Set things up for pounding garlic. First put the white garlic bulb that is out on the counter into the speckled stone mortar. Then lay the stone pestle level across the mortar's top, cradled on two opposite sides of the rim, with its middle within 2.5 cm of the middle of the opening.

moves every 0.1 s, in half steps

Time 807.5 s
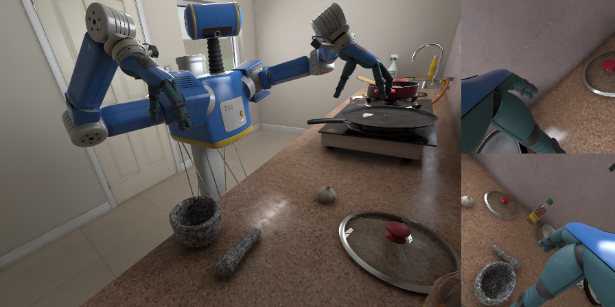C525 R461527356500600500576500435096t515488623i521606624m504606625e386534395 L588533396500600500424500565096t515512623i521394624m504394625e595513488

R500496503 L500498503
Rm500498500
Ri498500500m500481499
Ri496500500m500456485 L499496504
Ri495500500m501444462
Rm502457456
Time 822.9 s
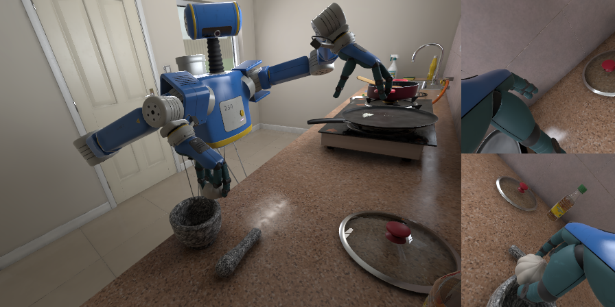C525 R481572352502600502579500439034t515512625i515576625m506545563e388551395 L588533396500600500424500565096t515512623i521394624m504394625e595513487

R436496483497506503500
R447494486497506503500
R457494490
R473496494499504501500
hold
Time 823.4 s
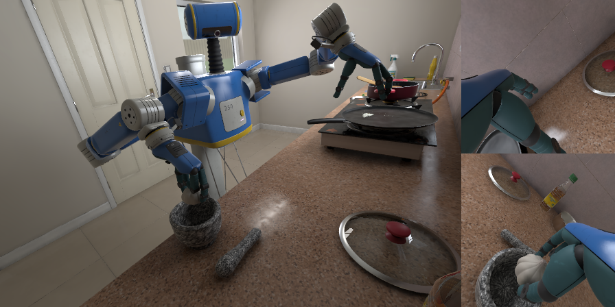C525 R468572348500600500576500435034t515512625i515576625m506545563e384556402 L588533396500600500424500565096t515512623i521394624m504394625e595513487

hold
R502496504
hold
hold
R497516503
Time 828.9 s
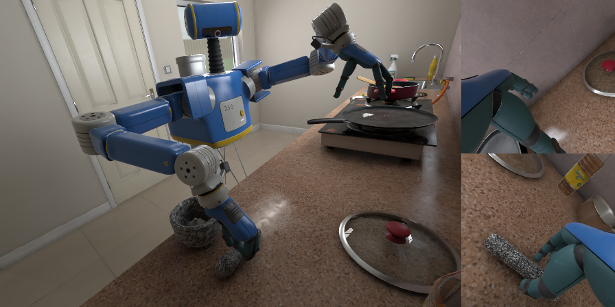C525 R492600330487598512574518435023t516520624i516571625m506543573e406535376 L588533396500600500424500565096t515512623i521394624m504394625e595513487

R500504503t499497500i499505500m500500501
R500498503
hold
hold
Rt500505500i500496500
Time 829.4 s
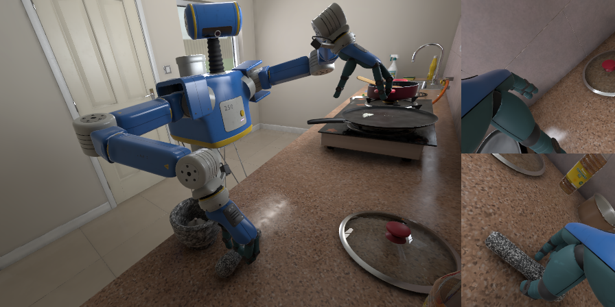C525 R492602330487598512574517435026t515519624i515575625m506543574e406535376 L588533396500600500424500565096t515512623i521394624m504394625e595513487

hold
hold
Rt500504500i500496500
Rt500503500i500496500
Rt500503500i500496500
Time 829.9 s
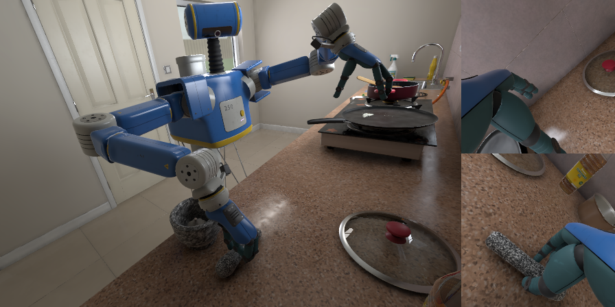C525 R492601330487598512574517435017t515525624i515569625m506543574e406535376 L588533396500600500424500565096t515512623i521394624m504394625e595513487

Rt500498500i500496500
Ri500496500
Rt501504499i501496499
Rt501517496i502486496m500500498
Rt503527492i504477491m500500497
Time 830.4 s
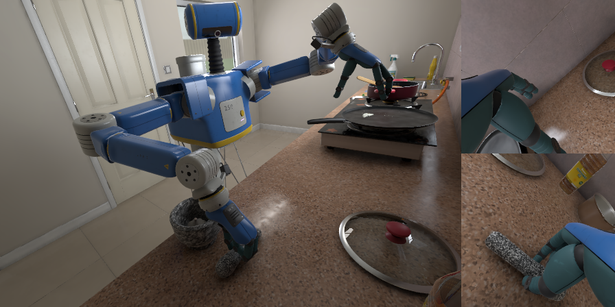C525 R492602330487598512574517435013t515527624i516565625m506543573e406535376 L588533396500600500424500565096t515512623i521394624m504394625e595513487

Rt503528490i504474489m500500497
R500488503t503527491i504473489m500500497
R500476503m500500497
R500456503t503527490m500500497
R500438503m500500497
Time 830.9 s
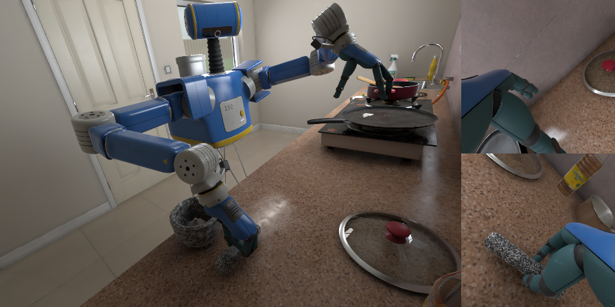C525 R492597329487598512574518435012t515528624i517565625m506543568e406533377 L588534396500600500424500565096t515512623i521394624m504394625e595513487

R499420504
R497406506m500500497
R490412507e496430513
R485434513499498499500m500500497e503396523
R481458518e522348538
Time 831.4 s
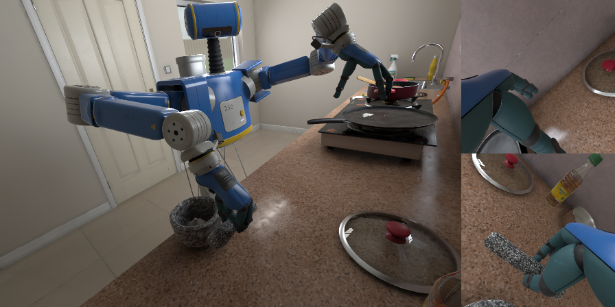C525 R490580331487599511575517436012t515528624i517565625m507544564e406516379 L588534396500600500424500565096t515512623i521394624m504394625e595513487

R481464518497500497500e537344546
R479464516497502497500m500501499e531382546
R475462518496500496500
R456470530494500495500
R435474543493500490500
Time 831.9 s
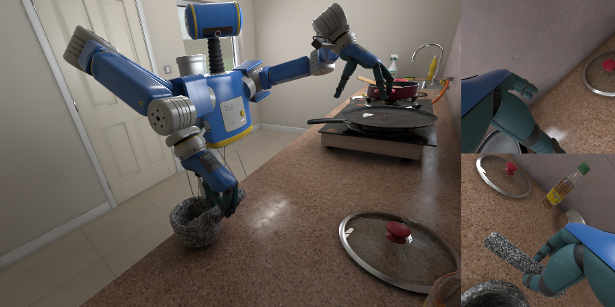C525 R485574334490599508575513435012t515528624i517565625m506544563e411487392 L588534396500600500424500565096t515512623i521394624m504394625e595513487

R426478549491502489500
R432482546493500490500
R442488538493500493500
R451490534494500495500
R460492528496500496500
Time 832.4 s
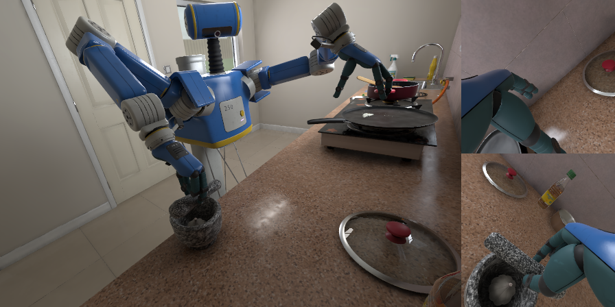C525 R469571345499600501575501434012t515528624i517565625m506544563e403479410 L588533396500600500424500565096t515512623i521394624m504394625e595514487

R470492524
R481492515499500499500
R493494507500500500500
hold
Rt504527490
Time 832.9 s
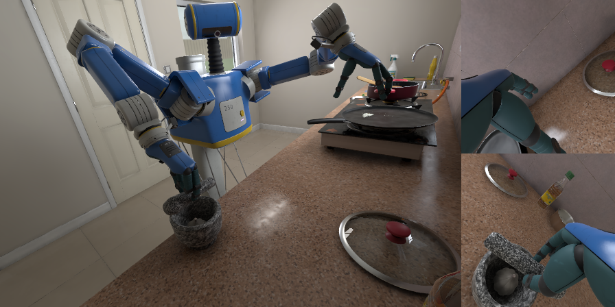C525 R465570346500600500575500434012t515528624i517565625m506544563e400479415 L588533396500600500424500565096t515512623i521394624m504394625e595514487

R500494503
hold
hold
R499492504
R499492504
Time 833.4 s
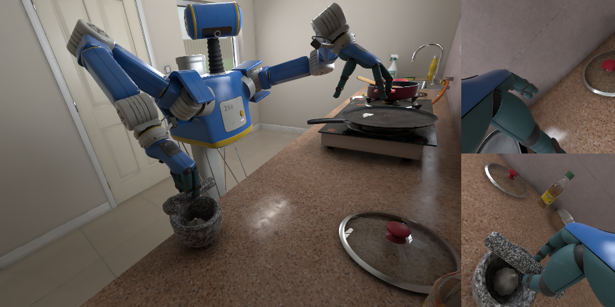C525 R465570346500600500575500434012t516528624i517565625m506544563e400479415 L588533396500600500424500565096t515512623i521394624m504394625e595514487

hold
hold
R500508503
R501524501
R501534501
R501530501
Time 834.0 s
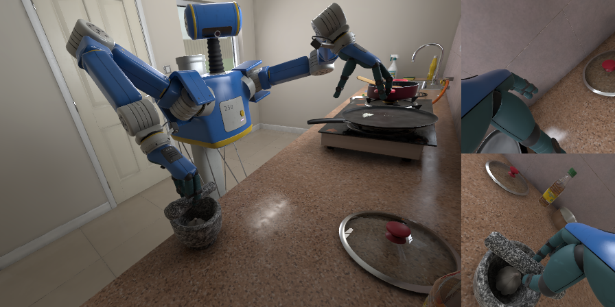C525 R465575346500600500575501434012t516528624i517565625m506544563e401480412 L588533396500600500424500565096t515512623i521394624m504394625e595514487

R500522503
R499512504
R499504504
hold
hold
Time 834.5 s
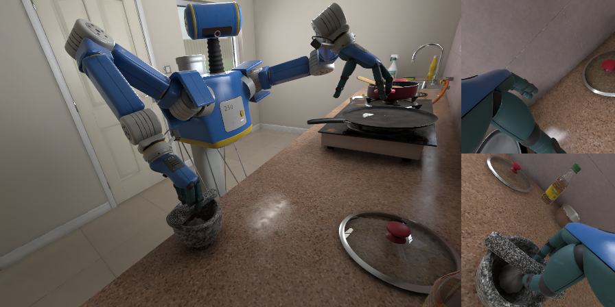C525 R465579346500600500575501434012t516528624i517565625m506544563e402480410 L588533396500600500424500565096t515512623i521394624m504394625e595514487

hold
hold
Rt505528490
hold
R502496504
hold
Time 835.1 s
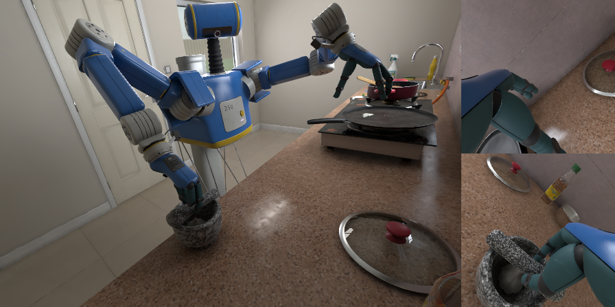C525 R466579346500600500575500434012t518528624i517565625m506544563e402480410 L588533396500600500424500565096t515512623i521394624m504394625e595514487

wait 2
Rt501515496i501486496
Rt499500500i500499500
Rt500498500i500502500
R499498501t500496500i500504500
Rt500489499i500511500m500499503
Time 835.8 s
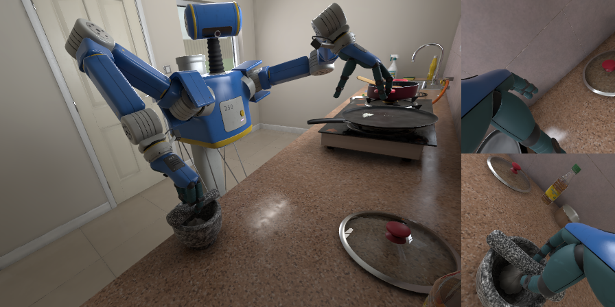C525 R466579346500600500575500434017t518525624i516567625m506544563e402480409 L588533396500600500424500565096t515512623i521394624m504394625e595514487

Rt499486499i500514500m500500506
Rt498491500i499509500m500498507
R499496504m500500506
Rt499501500m500500505
Rt499501500m500501504
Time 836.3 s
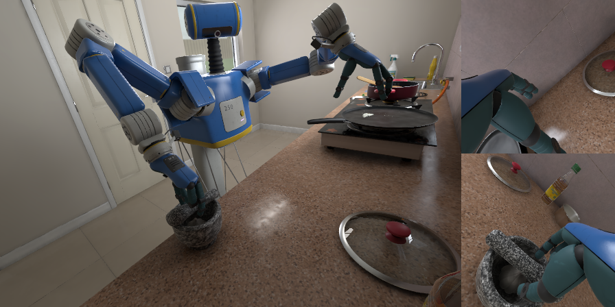C525 R466579346500600500575500434033t516513624i515579625m506543572e402480409 L588533396500600500424500565096t515512623i521394624m504394625e595514487

R500488503
R500474503
R500454503
R499438504e490492531
R495428509e481496540
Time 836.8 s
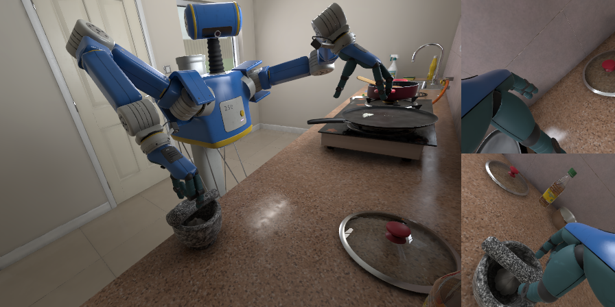C525 R466572346500600500575500434033t515514624i515579625m506544574e400479414 L588533396500600500424500565096t515512623i521394624m504394625e595514487

R485424516e465512549
R478432520e442544547
R477452522e437564534
R479472519e437582517
R482482516e439600506
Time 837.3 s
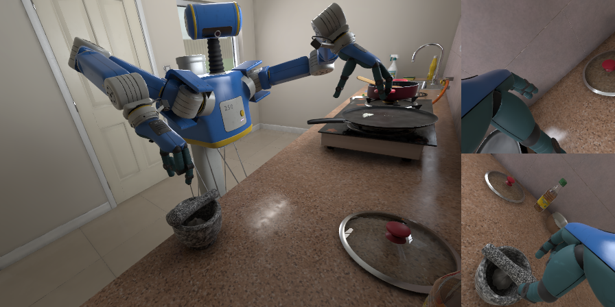C525 R461559350500600500575500434033t515514624i515579625m506544574e388490424 L588533397500600500424500565096t515512623i521394624m504394625e595514487

R488484513e443620493
R495488509e456624483
Re477586481
hold
hold
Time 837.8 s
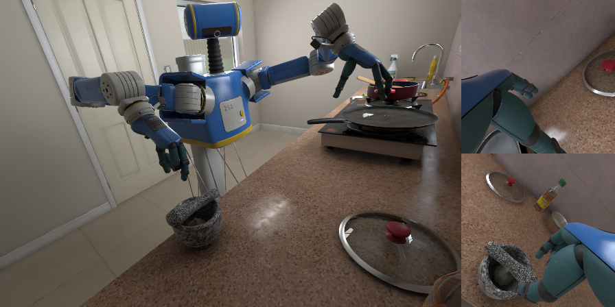C525 R459557352500600500575500434033t515514624i515579625m506544574e379512422 L587533396500600500424500565096t515512623i521394624m504394625e595514487

R502494504
hold
hold
hold
hold
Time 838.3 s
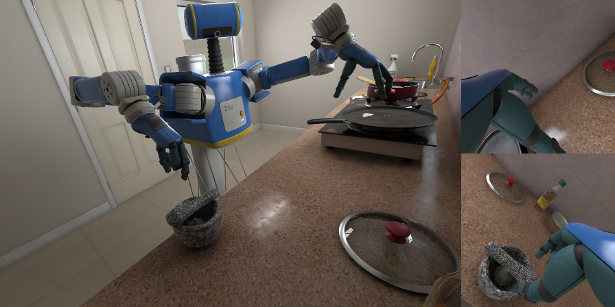C525 R459557352500600500575500434033t515514624i515579625m506544574e379512422 L588533396500600500424500565096t515512623i521394624m504394625e595514487

hold
hold
hold
hold
hold
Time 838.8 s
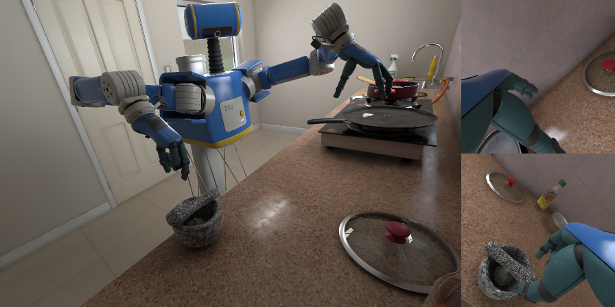C525 R459557352500600500575500434033t515514624i515579625m506544574e379512422 L588533396500600500424500565096t515512623i521394624m504394625e595514487

done
